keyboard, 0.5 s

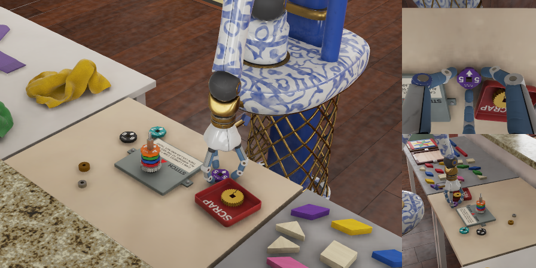R 65 962 1238, 0 100 -1, 32 -1 -95, 53, tips 0 -34 146, 30 17 146, -30 17 146. Base. Camera 980, 1 56 83, 100 -2 0

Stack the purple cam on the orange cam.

> f2 x24 thumb 0 12 -3 index -14 -8 -4 middle 14 -8 -4
